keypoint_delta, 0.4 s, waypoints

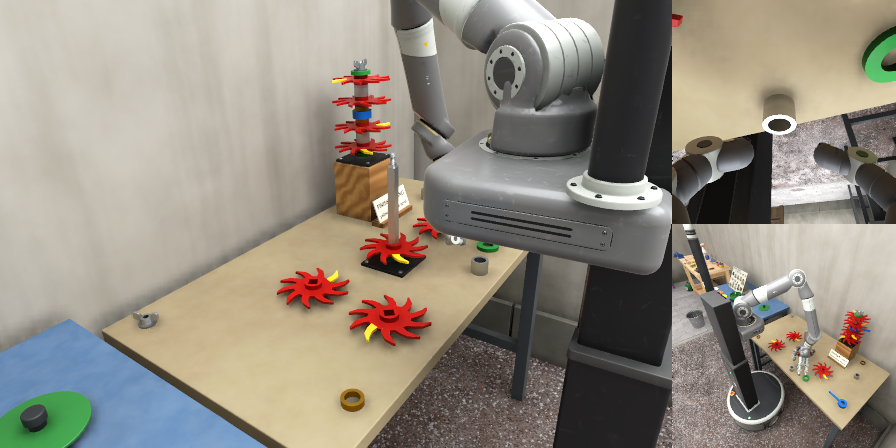R 298 523 1056, 29 86 -41, 86 -5 51, 50, tips 0 -38 159, 30 124 157, 0 35 161, -30 124 157. Base. Camera 601, -2 41 91, 100 6 0

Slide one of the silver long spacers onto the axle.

R514554473497502499504501503t500500500i500500500m500500500r500500500
